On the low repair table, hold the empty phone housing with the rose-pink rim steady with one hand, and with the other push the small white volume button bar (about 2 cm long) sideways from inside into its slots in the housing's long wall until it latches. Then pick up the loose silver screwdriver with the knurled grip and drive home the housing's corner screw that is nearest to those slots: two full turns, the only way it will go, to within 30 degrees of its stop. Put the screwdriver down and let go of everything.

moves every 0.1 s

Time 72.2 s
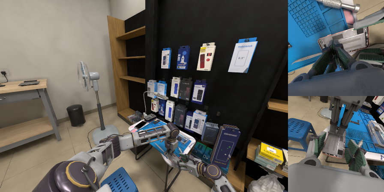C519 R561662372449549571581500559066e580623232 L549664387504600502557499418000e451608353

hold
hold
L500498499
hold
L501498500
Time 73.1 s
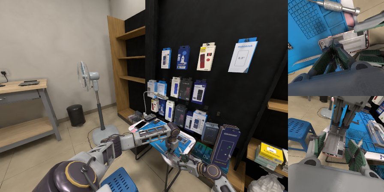C519 R561662373449549571581500558066e580623232 L550664388503600501557499418000e452608353

L501493500
L501490500
L500488500
L500491499
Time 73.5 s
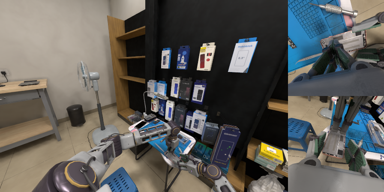C519 R561662373449549571581500558066e580623232 L550661388503600502557499418000e453607353

hold
hold
hold
R500498499500500500510 L500498499500500501520
R500498499500500500508
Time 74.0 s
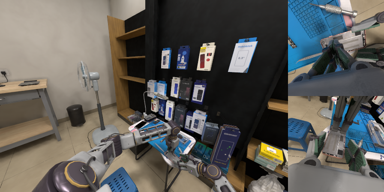C519 R561662373449549571581500558070e580623232 L550660388503600501557500418003e453607353

L500498500501500500500
hold
R500498499500500500506 L499498499500500500520
L500496499
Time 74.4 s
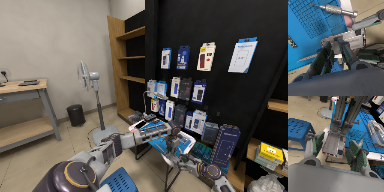C519 R561662373449549571581500558075e580623232 L550660388503600502557500418028e453607353

R503497494500500500507 L500494499500500500522
R511493483 L500493499
R518491472501501500500 L500494499501497500506
R521489463503503501500 L501495498504488499500
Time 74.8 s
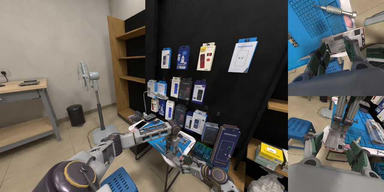C519 R565660366450549571582500558082e585626224 L550658388503600502558500419055e453607353

R522487458505506503483 L501496497507481499504
R521487455507508504500e512517443 L501497498508479499500
R520487453508510504475 L502497498508478498505
R520487452509511505500 L501497498508477498500
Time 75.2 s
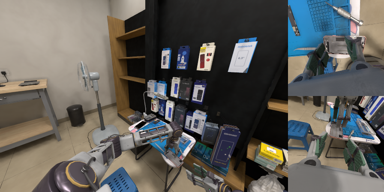C519 R574655347458540581588498547055e590633199 L551658388502599514581507441064e452609352

R519487454509511505489 L501496498508478499504
R519488456508511504500 L501496498508478499500
R517489460508510504492 L501497498507478499504
R514490467507508504500 L501497498507478499500
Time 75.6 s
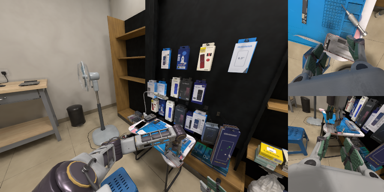C519 R582651327470527591595499532038e586636175 L551657387497597526596510473072e454612351

R511492474505506503497 L501497498508479499505
R508494481504504502500 L501497498508479499500
R506496487503503501500 L501497498508478499504e514504497
R503497493 L501498498508478499500
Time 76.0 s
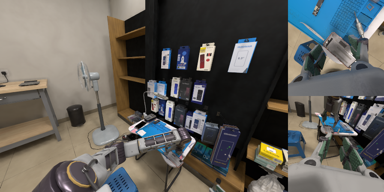C519 R586649319476521595597500525035e584636164 L552656387489593535599509507081e459614349

L500498499508478499500
R499498500 L500500498508478499500
L500502499508478499500
L499505500508478499500
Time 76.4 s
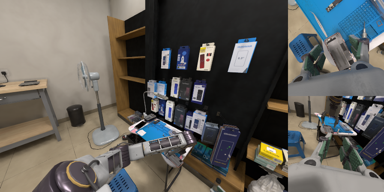C519 R586648318476521595597500525035e584636164 L552656386479589540593505537081e465617346

L499505500507481499500
L500502499504490499500
hold
L499498499500500500500
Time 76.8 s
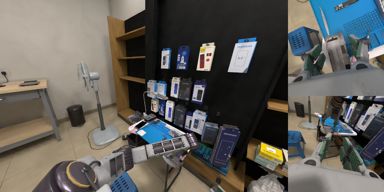C519 R586648318476521595597500525035e584636164 L551658386471586541582500557081e469619344

hold
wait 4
R499499500
hold
hold
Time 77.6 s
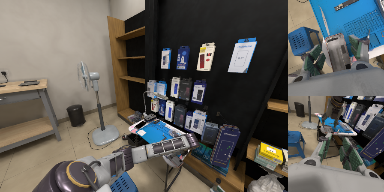C519 R586649318476521595597500525035e584636164 L551658386471586541583501556081e469619344

L500503500500500500497
L499507500500500500496
L499508499
L499506499500500499500
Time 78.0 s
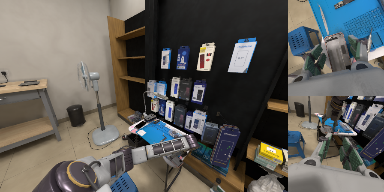C519 R586649318476521595597500525035e584636164 L551661386471586541582501557077e469619343

L499503499
hold
hold
L500498500500500500493
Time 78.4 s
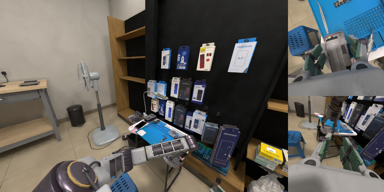C519 R586648318476521595597500525035e584636164 L551662386472587541583500557077e468620343

hold
hold
hold
L500499499500500500492
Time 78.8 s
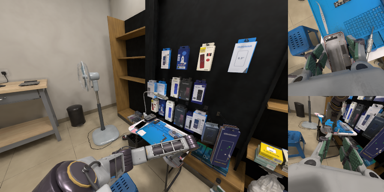C519 R586648318476521595597500525035e584636164 L551662386472587541582500557070e468620343

hold
hold
hold
L499499499500500500490
hold
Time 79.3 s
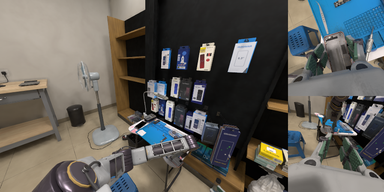C519 R586649318476521595597500525035e584636164 L551662386472587541582500557066e469620343

hold
hold
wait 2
L498485502e501493506
L496473507500499500500
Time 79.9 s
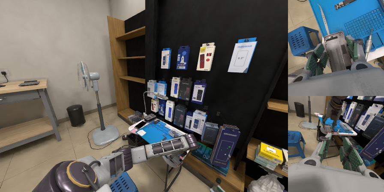C519 R586649318476521595597500525035e584636164 L551658387472587541582500557066e468619344

L489478520500497500500
L482491533500494500500
L478496541500493500500
L478497541501494500500
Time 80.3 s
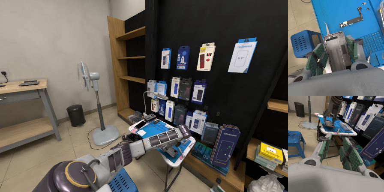C519 R586649318476521595597500525035e584636164 L543655402468587538577501563066e467615347

L478497540501494500500
L478497541501494500500e498488509
L478497540501494499500e500487509
L478498539501494499500e502489507
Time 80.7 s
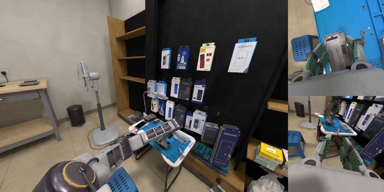C519 R586648318476521595597500525035e584636164 L534655420465587535571501571066e465610351

L478497540501494500500e506488507
R500499499 L479497540501494500500e510487507
L480497537501495500500
L482498533501495500500
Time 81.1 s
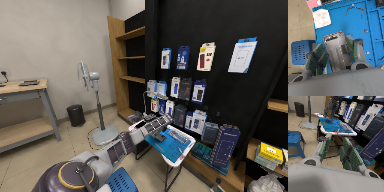C519 R586649318476521595597500525035e584636164 L525655437461587531564501577066e469605354

L487502525
L491507516501498500500
L496510507
L500510501
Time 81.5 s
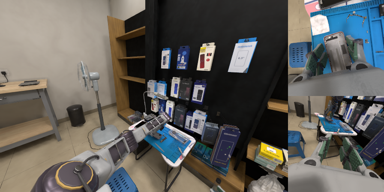C519 R586649318476521595597500525035e584636164 L522659444460587530562501579066e473602354

L501505498
L499501498
L499498499
hold
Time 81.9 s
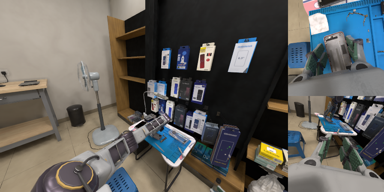C519 R586649318476521595597500525035e584636164 L522661443460587531562501579066e473603354

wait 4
L500497499
hold
hold
hold
L500499499
L500501499
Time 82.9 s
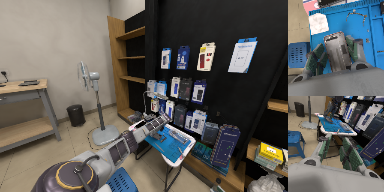C519 R586649318476521595597500525035e584636164 L522661443460587531562501579066e474602354

L500502498
L500502498
L500501499
L499500499
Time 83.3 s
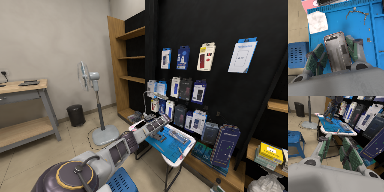C519 R586649318476521595597500525035e584636164 L522662443460587531562501579066e474603354

L500500499
hold
L500498499
hold
L499499499
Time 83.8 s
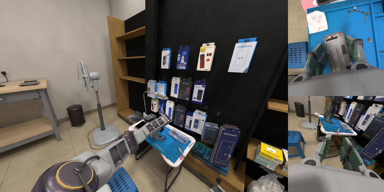C519 R586649318476521595597500525035e584636164 L522663443460587531562501579066e474603354

L500500499
hold
L500498499
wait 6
L500498498500500500510
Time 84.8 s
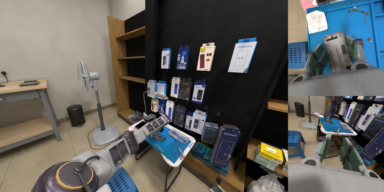C519 R586649318476521595597500525035e584636164 L522663444460587531562501579066e474603354

L500498498500500500508
hold
hold
L499497499501500500506
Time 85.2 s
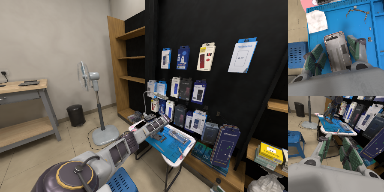C519 R586649318476521595597500525035e584636164 L522663443460587530562501579074e474603354

hold
L500490499
L501477499
L507470492501503500500
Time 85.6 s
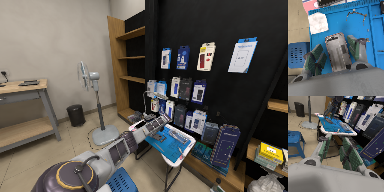C519 R586649318476521595597500525035e584636164 L522659443461586531562500579074e473603354

L519475480503508502500
L530484471505513503486
L535490467506515504500
L536492465506515504479
